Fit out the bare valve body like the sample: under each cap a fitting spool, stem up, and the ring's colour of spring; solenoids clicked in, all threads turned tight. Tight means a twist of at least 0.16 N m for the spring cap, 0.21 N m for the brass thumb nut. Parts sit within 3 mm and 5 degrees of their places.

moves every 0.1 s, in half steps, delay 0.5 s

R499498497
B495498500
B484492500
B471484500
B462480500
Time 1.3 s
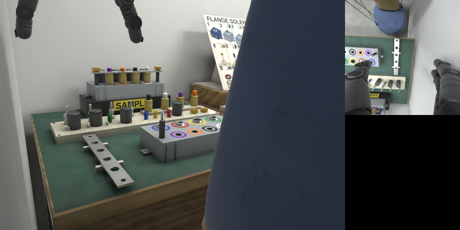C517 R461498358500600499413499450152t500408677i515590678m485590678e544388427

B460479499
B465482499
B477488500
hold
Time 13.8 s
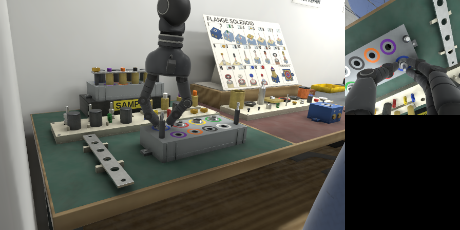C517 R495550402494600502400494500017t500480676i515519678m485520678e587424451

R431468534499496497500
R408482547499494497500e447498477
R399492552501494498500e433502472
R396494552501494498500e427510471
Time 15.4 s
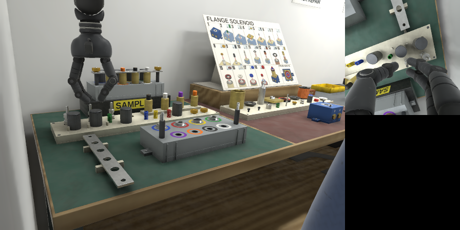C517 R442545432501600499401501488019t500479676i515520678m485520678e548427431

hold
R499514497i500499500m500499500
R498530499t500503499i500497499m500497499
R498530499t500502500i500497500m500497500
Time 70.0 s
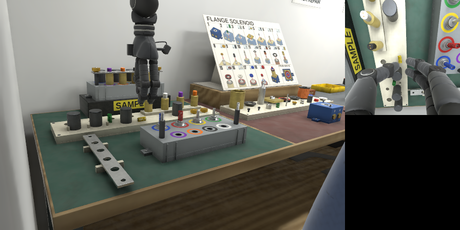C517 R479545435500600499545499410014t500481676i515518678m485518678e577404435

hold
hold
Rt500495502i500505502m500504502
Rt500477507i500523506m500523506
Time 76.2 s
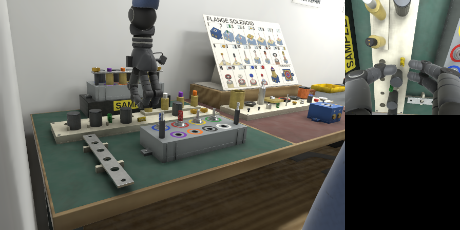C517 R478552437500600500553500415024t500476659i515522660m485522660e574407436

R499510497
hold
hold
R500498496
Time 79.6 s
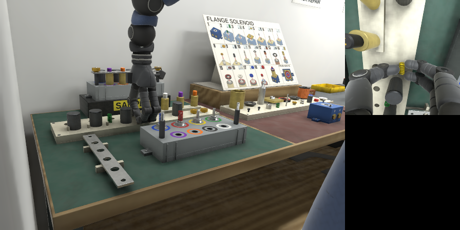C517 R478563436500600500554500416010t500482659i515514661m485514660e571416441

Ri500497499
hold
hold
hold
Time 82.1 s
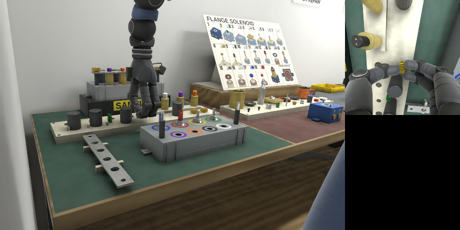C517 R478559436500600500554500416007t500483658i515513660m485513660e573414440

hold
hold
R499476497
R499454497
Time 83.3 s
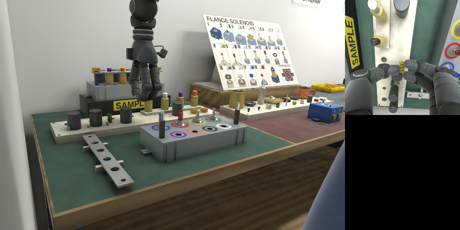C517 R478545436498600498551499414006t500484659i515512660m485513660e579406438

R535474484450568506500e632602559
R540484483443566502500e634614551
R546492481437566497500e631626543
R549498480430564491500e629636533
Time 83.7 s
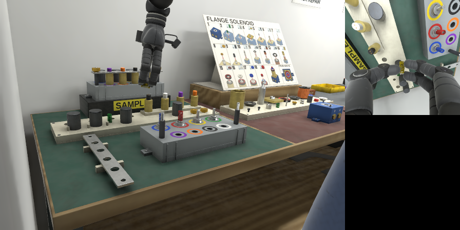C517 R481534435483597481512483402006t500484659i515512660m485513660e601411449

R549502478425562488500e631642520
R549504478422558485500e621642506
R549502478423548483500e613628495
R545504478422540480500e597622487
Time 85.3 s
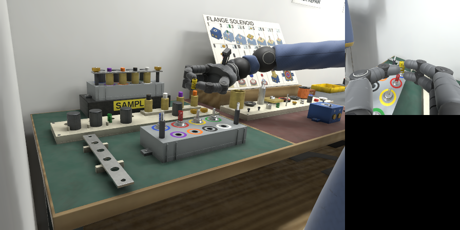C517 R518532420432509428427486567006t500484659i515512660m485513660e688501454

hold
Ri500497499
hold
hold
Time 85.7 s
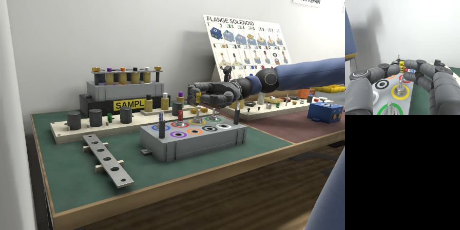C517 R520542418431500427427501569006t500484659i515512660m485513660e689510452

hold
R500502500502500501500
R501506503
R502508501
R501508498
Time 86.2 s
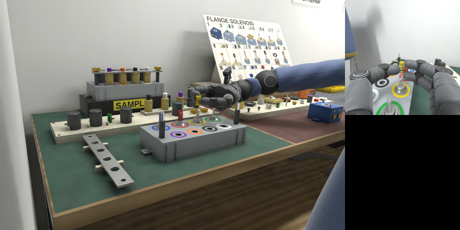C517 R520543418431500427427501569006t500484659i515512661m485512660e689510452

R499504497
R499502497
hold
hold
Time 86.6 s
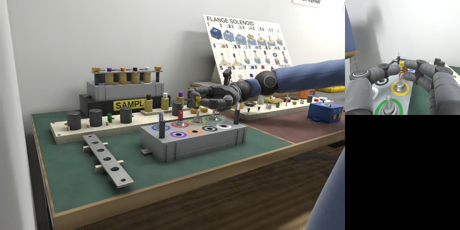C517 R520544419431500427427500569006t500484659i515512661m485512660e689510452

hold
R498500495
R498502495
R499504497
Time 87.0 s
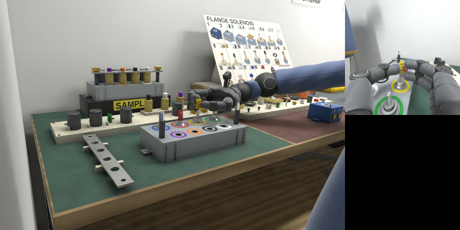C517 R520546419431500427427500569006t500484659i515512661m485512660e689511452

R499504497
R499502497
R499502497
R499504497
R499504497
R499504497
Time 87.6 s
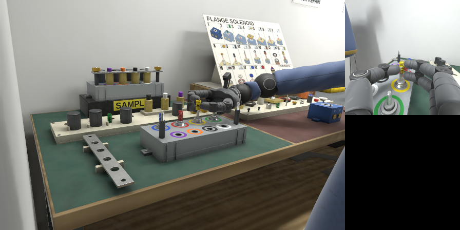C517 R520546419431500427427500569006t500484659i515512661m485512660e689511452

R499506497
R499504497
hold
hold
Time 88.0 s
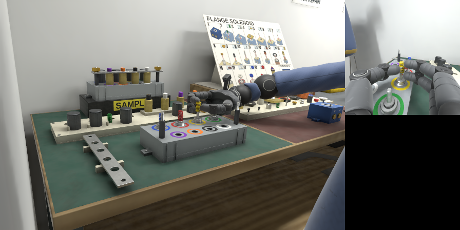C517 R520548419431500427427500569006t500484659i515512661m485512660e688512452

Ri500498499m500498500
Rt500501500i500499500m500499500
Rt500499500i500501500m500501500
Rt500497500i500502500m500503500
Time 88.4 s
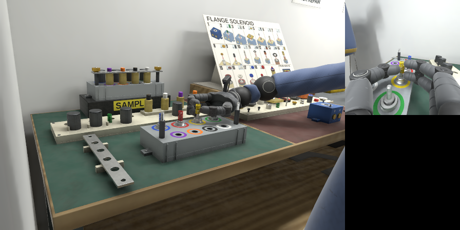C517 R520549419431500427427500569006t500484659i515512661m485512660e688512452

Rt500496500i500504500m500504500
Rt500496500i500505500m500505500
Rt500499500i500505500
hold
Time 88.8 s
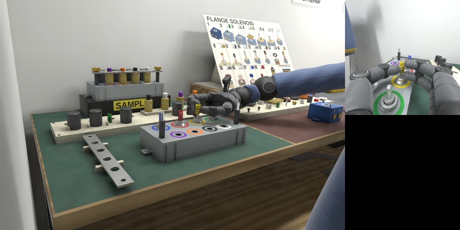C517 R520549419431500427427500569006t500484659i515512661m485512660e688512452

Ri500501500
hold
hold
hold
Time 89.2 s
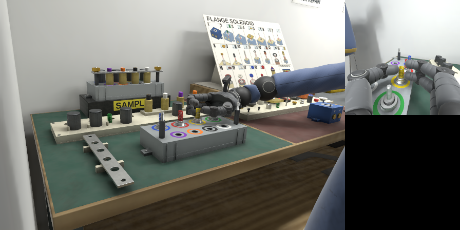C517 R520549419431500427427500569013t500480659i515515661m485516660e688512452

hold
R499494497
R500490496i500500499
R500484496e506486501
R499476497e506486501
R499468497
R499464497
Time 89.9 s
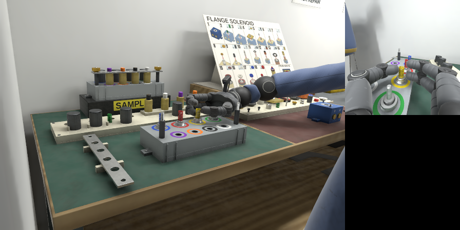C517 R520549419431500427427500569015t500480659i515518661m485518660e688512452

R496456498503500499500
R490450497506500501500
R467450499522500505500
R441456501542498510500
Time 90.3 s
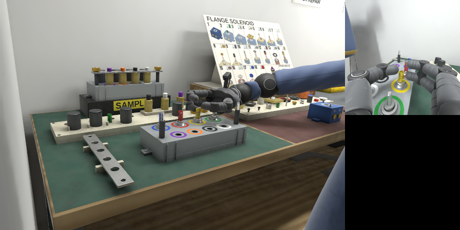C517 R520545418431500427427500569015t500480659i515518660m485518660e689510452

R423468501564492515500e423456539
R420478499578486518500e406476539
R428486499577482517500e403472535
R436488501573478515500
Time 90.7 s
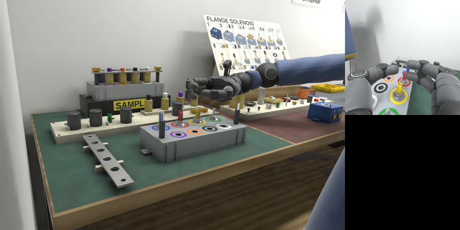C517 R519536419431503427427497569015t500480659i515518660m485518660e689507452

R439490500569474511500
R436492498567470510500
R433492499570466509500
R433492499569460506500e371370506
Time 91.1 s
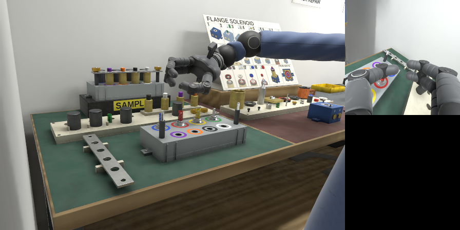C517 R502530420435530430425457551015t500480659i515518660m485518660e673500460

R430492500568454504500
R429494497565450500500
R431496498560448497500
R434496497555448494500
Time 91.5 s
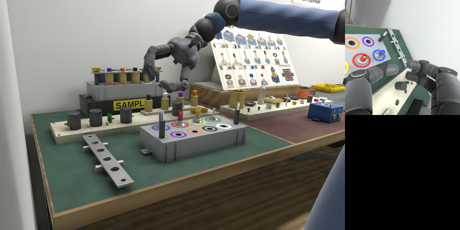C517 R488530421445559440424435505015t500480659i515518660m485518660e650483468

R440496498549450492500e360390439
R443496498544450489500e363398429
R443498498539450489500e365414421
R441506497534452486500e367430413
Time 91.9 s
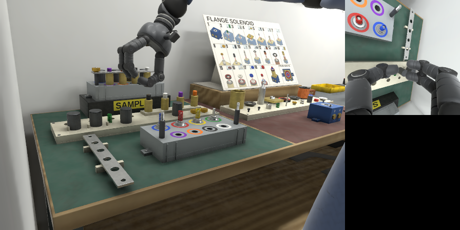C517 R473529422463583459435445447015t500480659i515518660m485518660e619455467

R443514498531454484500
R445522497529458483500
R454540497521468486500
R468554497514478491500
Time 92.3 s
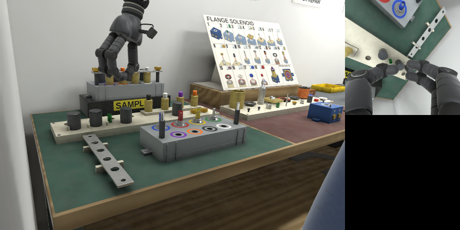C517 R460529423481596479462473412015t500480659i515518660m485518660e588431454

R485548499506490497500
R497532496
R502514496
hold
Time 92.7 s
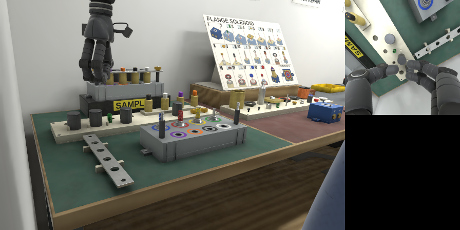C517 R448533424497600496493496400015t500480659i515518660m485518660e560418435

hold
R499498497
Ri500501501m500501501
Rt500490509i500510509m500510509
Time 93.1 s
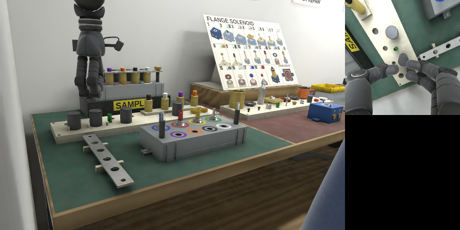C517 R446542424501600500500500400015t500480659i515518660m485518660e550421430

Rt500470518i500533519m500533519
Rt500445519i500553519m500554519
Rt500441509i500560509m500560509
Rt500460501
Rt500477496i500523496m500522496
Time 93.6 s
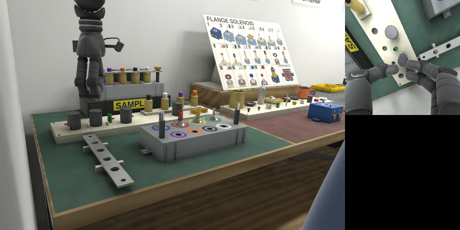C517 R446542424500600500499500400016t500480659i515519660m485518661e550422430

Ri500508498
hold
Rt500501500i500498500m500499500
R499498497500498500500t500510500i500489500m500490500
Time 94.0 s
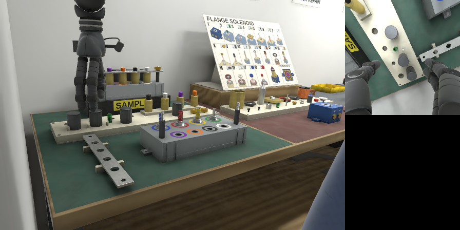C517 R446542424500600500499500400132t500422680i515576681m485577681e550422430

R499500497500494500500t500512500i500488500m500488500
R499500497500490500500t500511499i500489499m500489499
R501500498500484500500t500508499i500489499m500490499
R501500498500478500500t500507500i500489500m500489500
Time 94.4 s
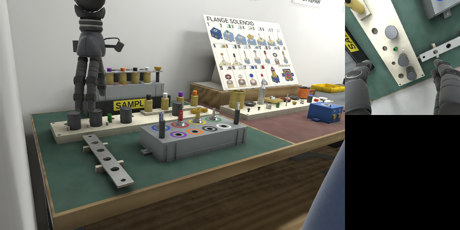C517 R446542424500600500499500400152t500408677i515590678m485590678e550422430

R499500497500476500500t500506500i500488500m500488500
R500500496500476500500t500506500i500487500m500488500e492492489
R500502496502476501500t500507500i500488500m500488500
R499502497502476501500t500508500i500487500m500488500
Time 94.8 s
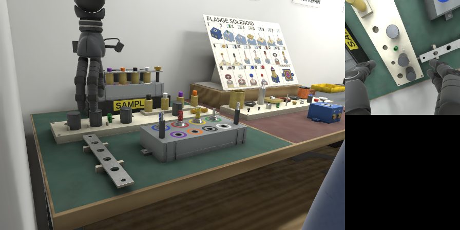C517 R446543424500600500505500400133t500421677i515576678m485576678e550421430

R499502497500476500500t500509500i500487500m500488500
R499500497500476500500t500509500i500488500m500488500
R499500497500476500500t500509500i500488500m500488500
R499500497500476500500t500510500i500488500m500488500
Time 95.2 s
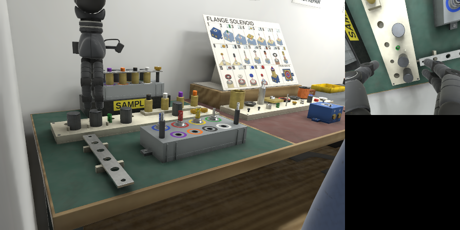C517 R446543424500600500524500403110t500429677i515562678m485562678e550419429

R499502497500476500500t500510500i500488500m500488500
R499502497500476500500t500510500i500489500m500488500
R499502497500476500500t500512500i500495500m500495500
R501500498500476500500t500512500i500495500m500495500
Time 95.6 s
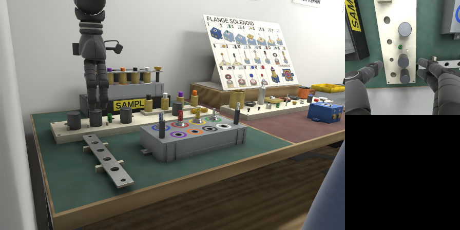C517 R445544424500600500542500409086t500439677i515547678m485548678e549418427

R501500498500478500500t500512500i500498500m500497500
R499500497500484500500t500503500i500499500m500499500
R499500497500490500500t500503499i500496499m500496499
Rt500505500i500499500m500499500
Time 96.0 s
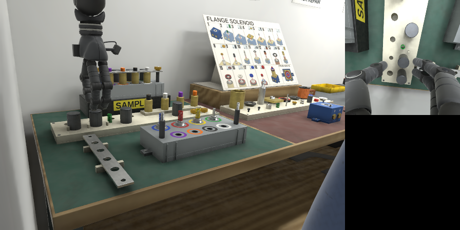C517 R445545424500600500558500419060t500451677i515534678m485535678e549416426

Rt500503500i500499500m500498500
Rt500505499i500498500m500497500
Rt500502500i500501500m500500501
Rt500503500i500499500m500499500
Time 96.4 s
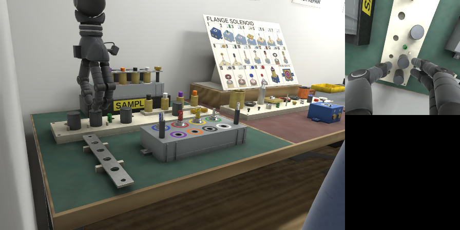C517 R445545424500600500569500428047t500462677i515531678m485532678e548415425

Rt500501500i500502500m500502500
hold
R500508496e489504495
R500524496e486514497
R500526496e487522504
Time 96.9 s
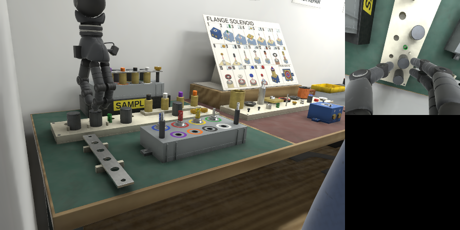C517 R445545424500600500570500429039t500467676i515529678m485529678e548415425

R499522497
R499512497502498501500
hold
hold
R501496498
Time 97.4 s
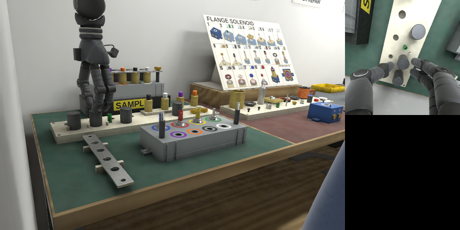C517 R445548424500600500570500429040t500468676i515531678m485531678e547416424

hold
hold
Ri500499500m500499500
Rt500504500i500496500m500495500
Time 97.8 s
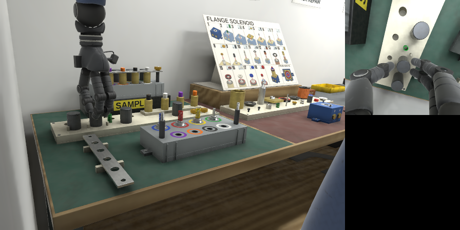C517 R445552424500600500571500429040t500468676i515531678m485531678e547418425

hold
Ri500496500m500495500
R501498498t500504500i500496500m500495500
Ri500496500m500495500
Rt500504500i500496500m500495500
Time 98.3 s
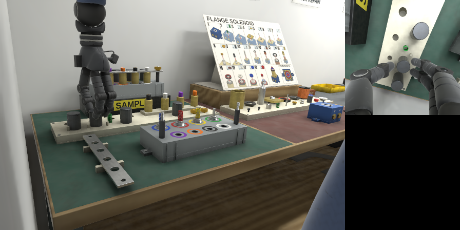C517 R445551424500600500571500429040t500468676i515531678m485531678e547418425

Rt500499500i500496500m500501500
Rt500501500i500499500m500498499
Rt500507498i500496499m500494498
Rt500511496i500494498m500491497
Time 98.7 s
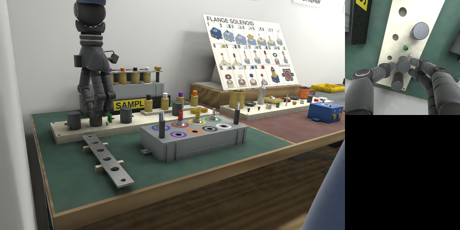C517 R445551424500600500571500429031t500472676i515526678m485525678e547417425

hold
Rt500510497i500493498m500491498
hold
hold
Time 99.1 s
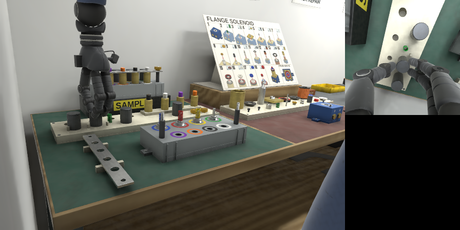C517 R445551424500600500571500429029t500472677i515524678m485524678e547417425

hold
hold
hold
R499496497
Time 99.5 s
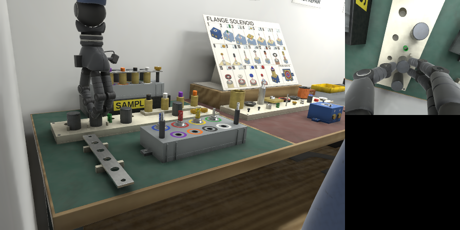C517 R445551424500600500571500429026t500475676i515523678m485523678e547417425

R499480497500496500500
R502458496500490500500
R507434495501468498500
R511420492501438498500
R520418488498414499500t500511497i500493498m500491497
R530424486498402499500t500512496i500491497m500489496e526420450
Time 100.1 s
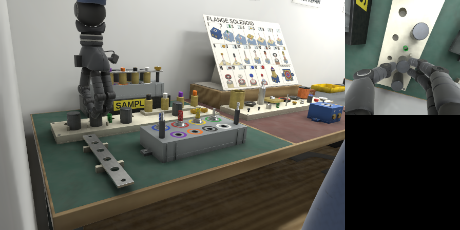C517 R445551424500600500571500429026t500474676i515523678m485523678e547417425

R540434483499396497500t500514496i500490497m500488496e530416446
R554442474499392497500e539420450
R565456470498390499500e547426457
R573472468498390499500
